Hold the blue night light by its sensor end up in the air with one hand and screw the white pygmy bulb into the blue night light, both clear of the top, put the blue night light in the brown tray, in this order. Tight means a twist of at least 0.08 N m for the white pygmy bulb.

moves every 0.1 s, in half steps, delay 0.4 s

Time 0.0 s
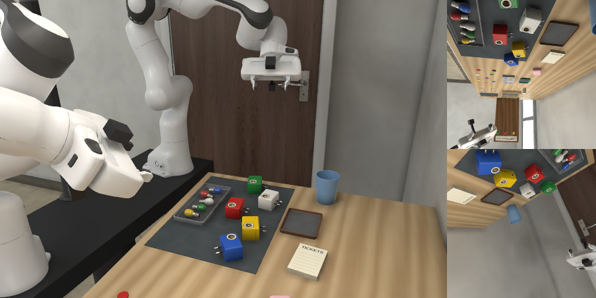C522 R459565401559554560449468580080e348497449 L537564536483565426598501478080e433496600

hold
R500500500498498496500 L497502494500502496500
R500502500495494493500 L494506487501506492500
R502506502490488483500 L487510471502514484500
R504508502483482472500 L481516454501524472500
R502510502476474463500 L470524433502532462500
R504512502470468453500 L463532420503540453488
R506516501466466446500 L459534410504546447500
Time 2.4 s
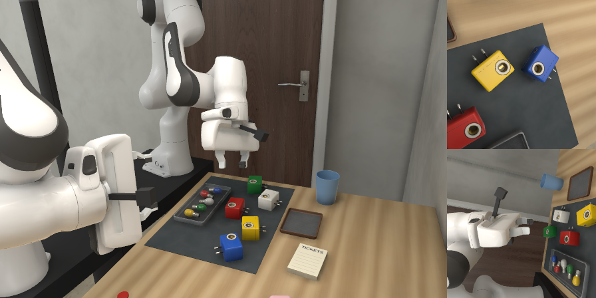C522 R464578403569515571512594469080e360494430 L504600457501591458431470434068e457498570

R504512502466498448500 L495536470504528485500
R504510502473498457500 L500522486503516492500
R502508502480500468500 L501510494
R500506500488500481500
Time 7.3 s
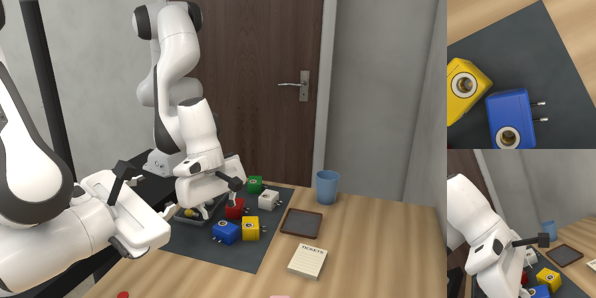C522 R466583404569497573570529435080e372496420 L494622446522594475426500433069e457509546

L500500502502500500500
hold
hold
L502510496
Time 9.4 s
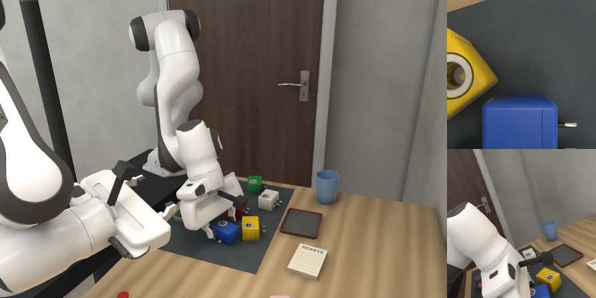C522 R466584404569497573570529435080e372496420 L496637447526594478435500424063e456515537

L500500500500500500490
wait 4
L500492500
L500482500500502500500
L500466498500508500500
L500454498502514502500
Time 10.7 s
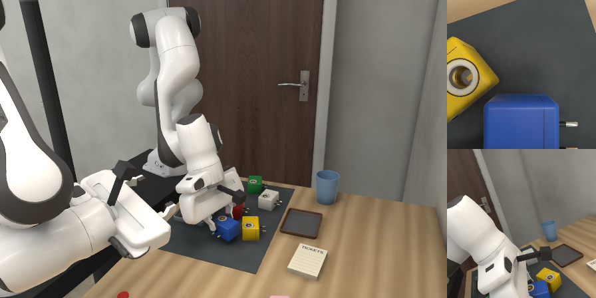C522 R466584404569497573570529435080e372496420 L496632447525594477432500427045e456513540

L492432481507568505500
L491432475505568506500
R504502504498500496500 L489436471501568506500
R509506509495500491486 L488438465498568504500
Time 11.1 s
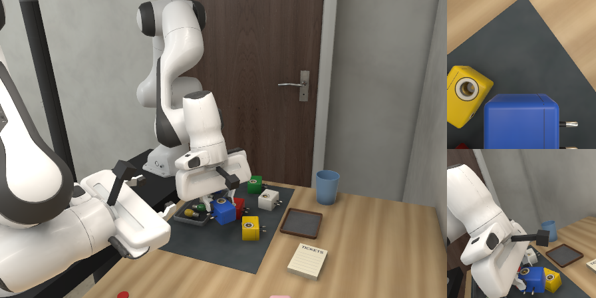C522 R466584404569497573570529435080e372496420 L495617446514596476411502455045e460507549

R516510518490502485500 L487442461494568505500
R521514522488502481500 L485446457493568505500
R523514528485502478500 L487456459490562503500
R523514526485502478500 L487464461490552503500
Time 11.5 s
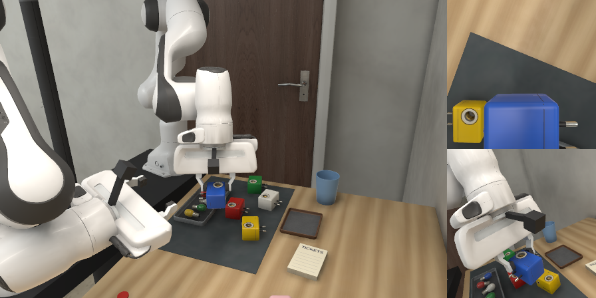C522 R467584404569496573571527435080e372496420 L493603440497597475400499508045e463505555

R518510520490502483500 L489474471492538503500
R514508513493500489500 L493482479494526503500
R505504506 L497492490496512502500
hold
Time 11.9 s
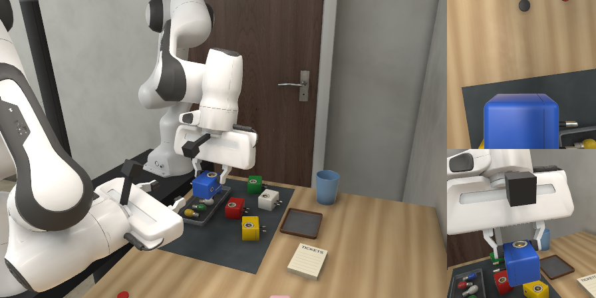C522 R471587409569493572573508432066e376497419 L489592431482595475417499555045e466506553

L500498500
hold
R500500500
hold
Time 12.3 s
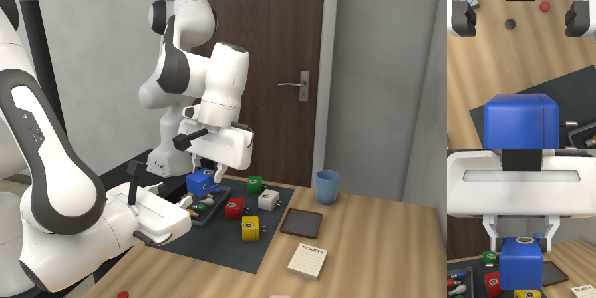C522 R474588412568491573573500432066e380498418 L488588427476594475427500568045e469509551

R502500502
R507500507
R516498516
R528496529
R537494538
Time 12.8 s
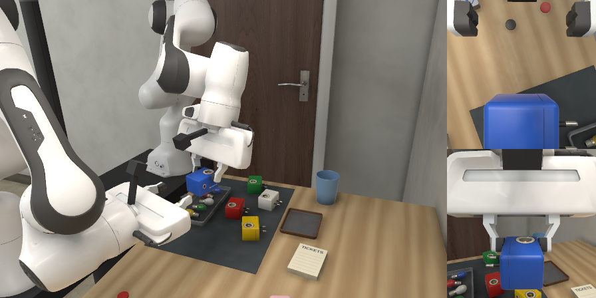C522 R474588412568492573573500431066e379498418 L488588427477594475427500568045e469508551

R537496542498500500500
R532498537
R521498524
R512498513
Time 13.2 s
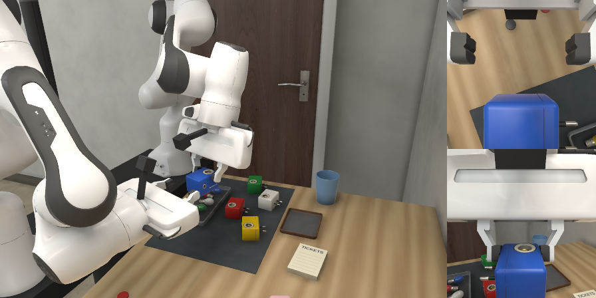C522 R478587417568491573573500432066e380498419 L488588427477594475427500568045e469508551

hold
hold
hold
R500500500500500500460
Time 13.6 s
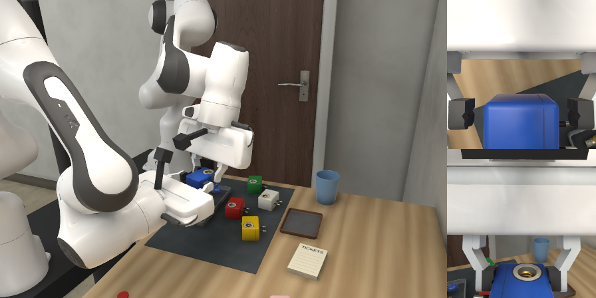C522 R484587423568492573573499432066e382498421 L488588427477594475427500568045e469508551

R500500500500500500460
R500500500500500500460
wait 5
R500500500500500500460
R500500500500500500490
R500500500500500500490
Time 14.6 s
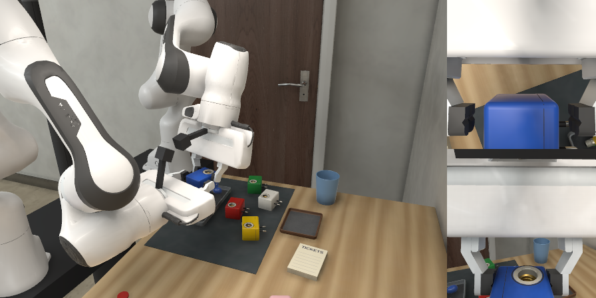C522 R485587424568492573573499432066e382498421 L488588427477594475427500568045e469508551

R500500500500500500490
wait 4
L500500500500502500517
hold
R500500500 L500500500500500500500
hold
hold
hold
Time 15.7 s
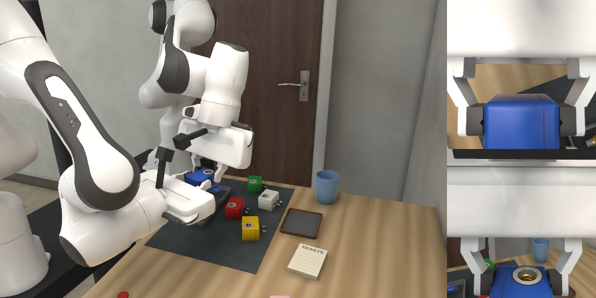C522 R485587423569492572573499431045e382498421 L488588427476594475427500568045e469509551

L502496500
L502490502
L505480511502498500500
L507470521504492502500
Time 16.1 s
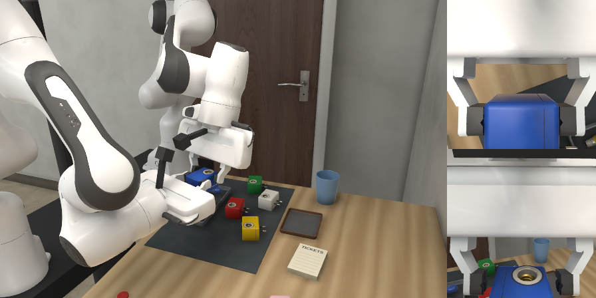C522 R485587424568492573573499432045e382498421 L488588427476594475427500568062e469508551

L508466537509480505500
L507472560515468510500
L505484580520454514463
L503498596526442515500
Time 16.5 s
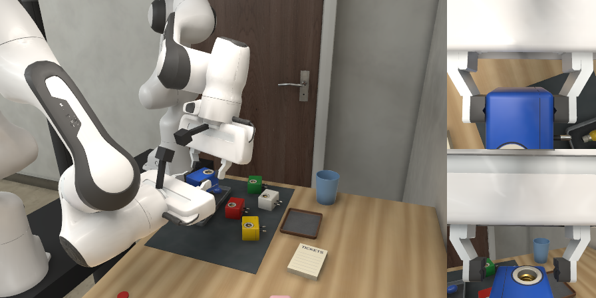C522 R485587423568492573573499432045e382498421 L489585429477594476426499567062e469508552

L500514603532436516500
L500524605534432514500
L502538600536432514500
L501550595536432512500
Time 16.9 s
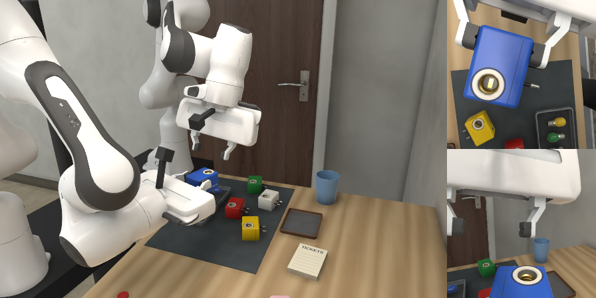C522 R485587423568492573573499432045e382498421 L490580443475595480410486542062e463502561

L500564585535432510500
L499574577535432508500
L499586563537432506500
L500594548537432504500
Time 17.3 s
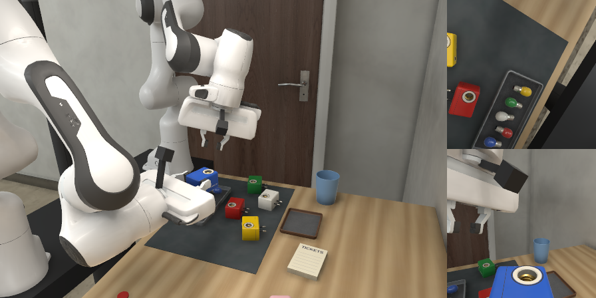C522 R485587424568492573573499432045e382498421 L491586466473596490405471486025e456497572

L498596534534436502500
L499592524532442500500
L498580514526454499500
L497562508518466498500
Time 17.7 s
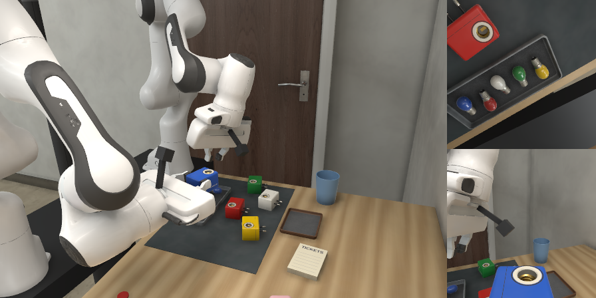C522 R485587424568492573573499431045e382498421 L490604481470595500430478432025e455497574

L497542506512480499500
L498522502506492499500
L498510500500498500500
hold
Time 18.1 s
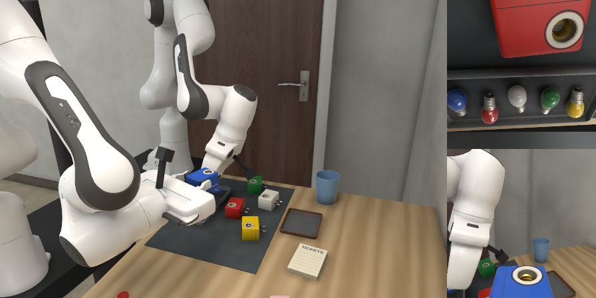C522 R485587424568492573573499431045e382498421 L490623486467594509464496407025e463500566

hold
hold
hold
L498508500
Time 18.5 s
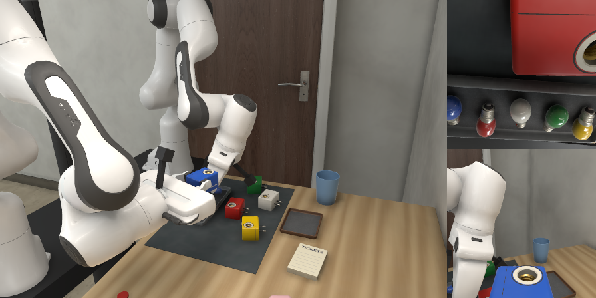C522 R485587423568492573573499432045e382498421 L489627486467594510471500404025e466502562

L494518503
L491534505
L486542504
L486544504
L488536503500500498500
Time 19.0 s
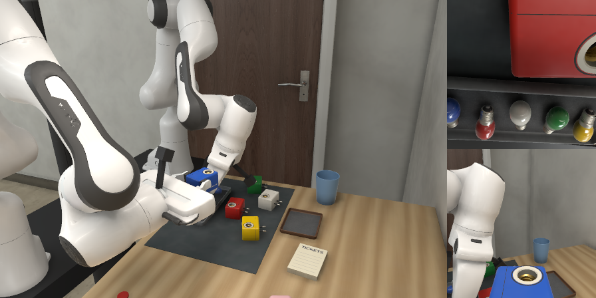C522 R485587423568492573573499432045e382498421 L489629486467594510471500404025e466502562

L490528503
L492520503
L496512502
L498506500
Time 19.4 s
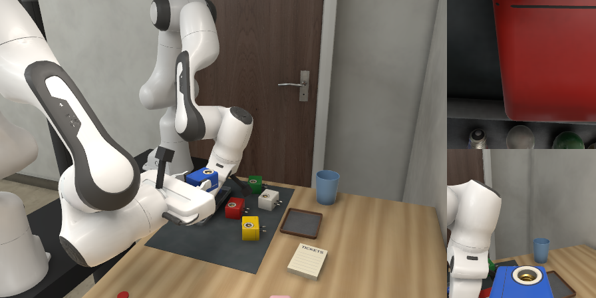C522 R485587424568492573573499432045e382498421 L487637487467594510470500404025e469504558

hold
hold
L500500500500500500488
hold
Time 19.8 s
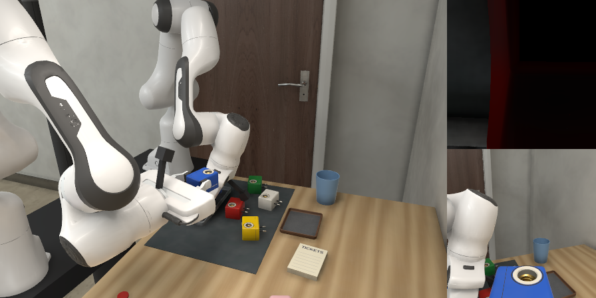C522 R485587424568492573573499432045e382498421 L485641488468594510471500404025e470506556

hold
hold
hold
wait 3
L500494500
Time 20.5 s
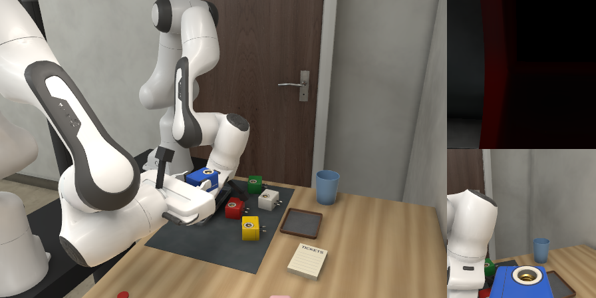C522 R485587423568492573573499432045e382498421 L485641488468594510470500404021e471506556

L500484500
L500470500496502500500
L502456500490508501500
L500438498484516504500
L499424494476524505500
L501412490468532506500
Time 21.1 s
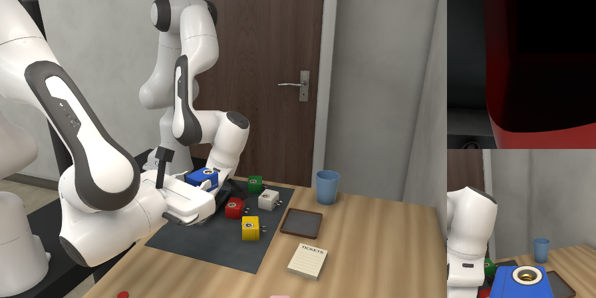C522 R485587423568492573573499432045e382498421 L485639488468594510470499405021e470505557

L501406488462538506500
L500404482458540503500
L501406476456540501500
L503408470456540499500
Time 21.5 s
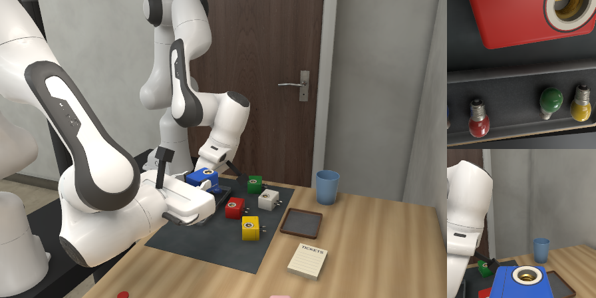C522 R485587423568492573573499432045e382498421 L485624487466594500456484411021e462500566

L504410463455538497500
L503412455453538495500
L502418449453538493500
L505424439452536489500
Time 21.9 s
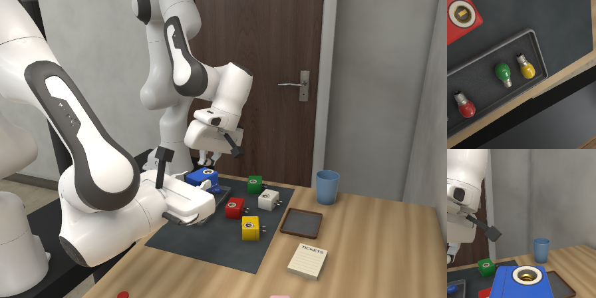C522 R485587423568492573573499432045e382498421 L485603482462590480433458439021e451496577

L504432431452534487500
L505442423452532485500
L506450417450530484500
L506460413450528482500
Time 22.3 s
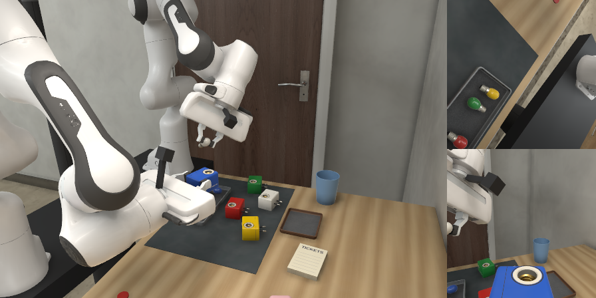C522 R485587424568492573573499431045e382498421 L486584472457582461417447480021e446495582

L508470409450526482500
L507480407451524479500
L506488409453522477500
L503496421458518481500
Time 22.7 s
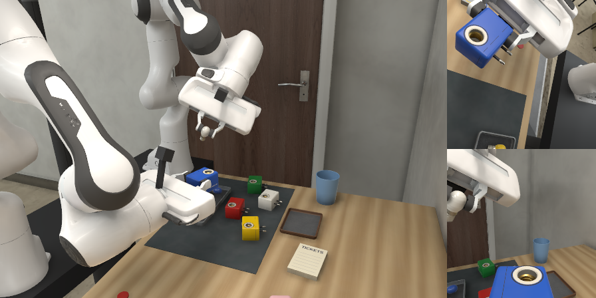C522 R485587424568492573573499431045e382498421 L487572455454569444411458521021e450495579

L505502437466512486500
L505506457477508491500
L501508474485504494500
L501510488
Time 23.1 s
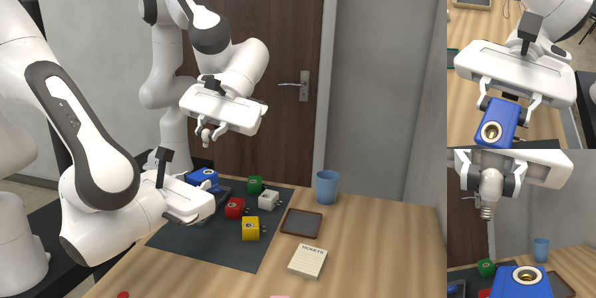C522 R485587424568492573573499431045e382498421 L488567435452555431414486549021e458498568

L500508498
L500504500
hold
hold
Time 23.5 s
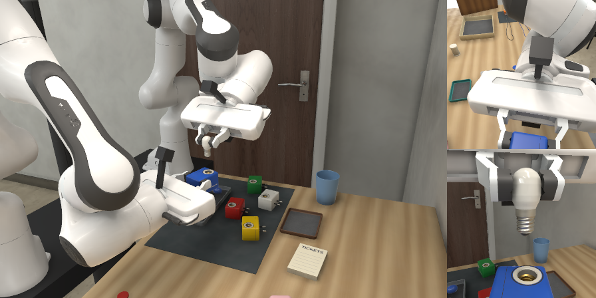C522 R485587423568492573573499432045e382498421 L489568426452547426417501555021e463502561

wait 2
L500508500
L500514500502502498500
L498522498506502497500
L498526498506500497500
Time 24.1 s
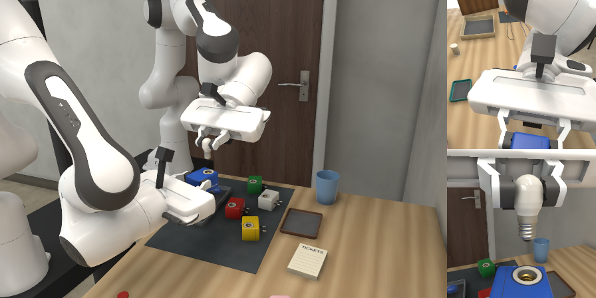C522 R485587423568492573573499432045e382498421 L489569426452547426416500555021e464502561

L500528500
L500526500
L500520500
L500516500502500498500
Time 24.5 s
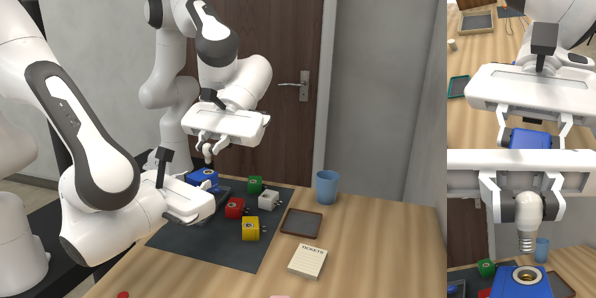C522 R485587424568492573573499432045e382498421 L489572426452549428417500555021e464503560

L500514500
L500510500500500500500
L500506500
L500504500
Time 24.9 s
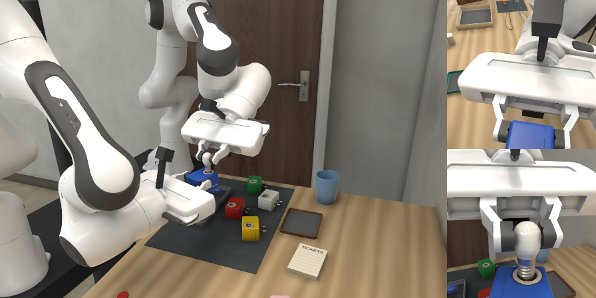C522 R485587423568492573573499432045e382498421 L489578426452550428417500555021e465504558

L500504500
hold
hold
L500500500
hold
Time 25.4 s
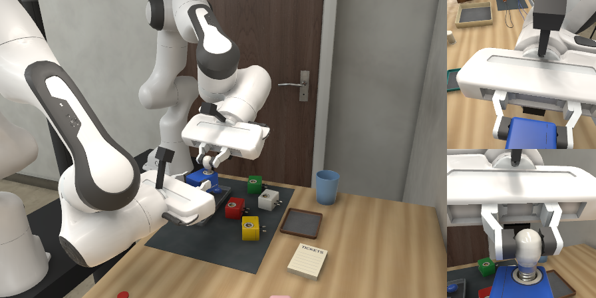C522 R485587423568493573573499432045e382498421 L489579426452550428417501555021e466504557

hold
hold
L500500500
hold
hold
hold
hold
L500500500500500500510
L500500500500500500509
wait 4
L500502500502498500500
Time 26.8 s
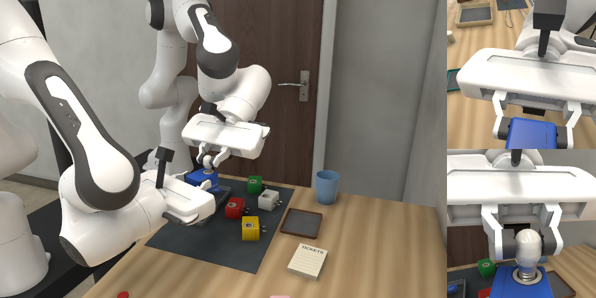C522 R485587424568492573573499432045e382498421 L489579426453550428417501555021e466504557

L500504500508496499500
L498504500516494500500
L500502500524492499500
L500502500530488499500
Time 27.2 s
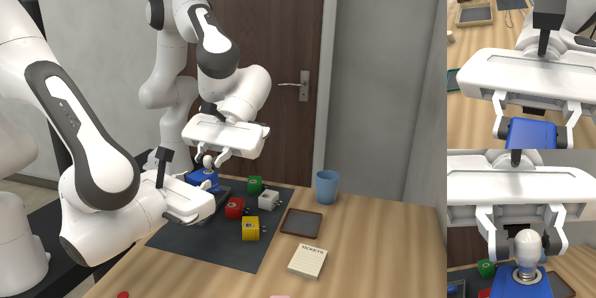C522 R485587423568492573573499431045e382498421 L489579426453550428416500555030e466504557

L500502500534486498500
L500502502534484496500
L502502502534484496500
L500500500532484494500
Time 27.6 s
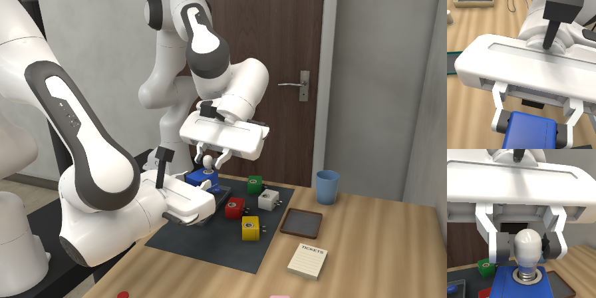C522 R485587424568492573573499432045e382498421 L489580426456561434414493550030e465504557

L502502502532482494500
L500502502532482494500
L500500502531482492500
L500500500531480492500
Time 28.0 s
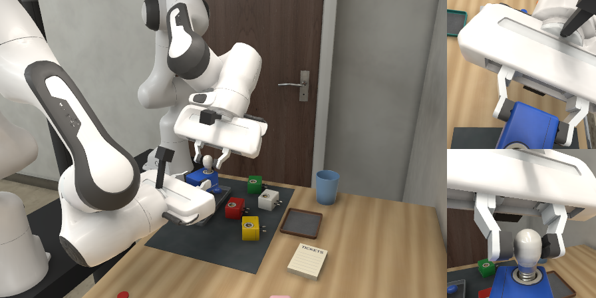C522 R485587423568492573573499431045e382498421 L489580426465577447408483536030e463504556

L500500502529480491500
L502502502529480491500
L500500502529480489500
L502498500527478487500
